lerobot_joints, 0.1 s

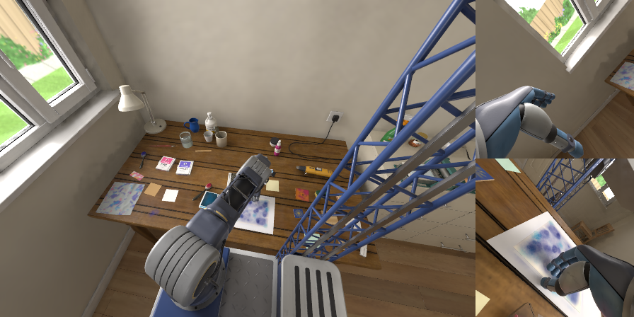R joints 112 100 21 43 149 -79 3, 50 -585 13, -2 2 -100, 7 100 2, 13, tips 13 26 105, 17 52 105, 4 52 105, -10 53 102. L joints -7 7 31 106 -38 43 59, 623 -100 596, 0 0 -100, -100 0 0, 81, tips 13 10 103, 18 -89 104, 3 -89 105, -11 -90 102. Torso joints 728. Camera 74 -77 964, 11 -63 -77, -99 -17 0
{"right_j1.pos": 112.2, "right_j2.pos": 100.3, "right_j3.pos": 20.9, "right_j4.pos": 42.9, "right_j5.pos": 148.7, "right_j6.pos": -79.1, "right_j7.pos": 3.2, "right_grip.pos": 16, "right_thumb_x.pos": 12.6, "right_thumb_y.pos": 26.3, "right_thumb_z.pos": 104.6, "right_index_x.pos": 17.4, "right_index_y.pos": 52.2, "right_index_z.pos": 105.4, "right_middle_x.pos": 3.7, "right_middle_y.pos": 51.9, "right_middle_z.pos": 105.4, "right_ring_x.pos": -10.1, "right_ring_y.pos": 53.1, "right_ring_z.pos": 102.4, "left_j1.pos": -6.7, "left_j2.pos": 7.2, "left_j3.pos": 31.1, "left_j4.pos": 106.2, "left_j5.pos": -38.0, "left_j6.pos": 42.7, "left_j7.pos": 59.3, "left_grip.pos": 100, "left_thumb_x.pos": 12.6, "left_thumb_y.pos": 10.3, "left_thumb_z.pos": 103.3, "left_index_x.pos": 17.8, "left_index_y.pos": -89.0, "left_index_z.pos": 104.3, "left_middle_x.pos": 3.4, "left_middle_y.pos": -89.5, "left_middle_z.pos": 105.3, "left_ring_x.pos": -10.6, "left_ring_y.pos": -90.1, "left_ring_z.pos": 102.1, "t1.pos": 727.8}

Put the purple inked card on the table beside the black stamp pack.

{"right_j1.pos": 112.1, "right_j2.pos": 101.5, "right_j3.pos": 21.3, "right_j4.pos": 41.4, "right_j5.pos": 148.3, "right_j6.pos": -79.4, "right_j7.pos": 3.0, "right_grip.pos": 21, "right_thumb_x.pos": 12.6, "right_thumb_y.pos": 23.3, "right_thumb_z.pos": 104.6, "right_index_x.pos": 17.4, "right_index_y.pos": 55.2, "right_index_z.pos": 105.4, "right_middle_x.pos": 3.7, "right_middle_y.pos": 54.9, "right_middle_z.pos": 105.4, "right_ring_x.pos": -10.1, "right_ring_y.pos": 55.1, "right_ring_z.pos": 102.4, "left_j1.pos": -6.7, "left_j2.pos": 7.2, "left_j3.pos": 31.1, "left_j4.pos": 106.2, "left_j5.pos": -38.1, "left_j6.pos": 42.6, "left_j7.pos": 59.4, "left_grip.pos": 100, "left_thumb_x.pos": 12.6, "left_thumb_y.pos": 10.3, "left_thumb_z.pos": 103.3, "left_index_x.pos": 17.8, "left_index_y.pos": -89.0, "left_index_z.pos": 104.3, "left_middle_x.pos": 3.4, "left_middle_y.pos": -89.5, "left_middle_z.pos": 105.3, "left_ring_x.pos": -10.6, "left_ring_y.pos": -90.1, "left_ring_z.pos": 102.1, "t1.pos": 728.2}
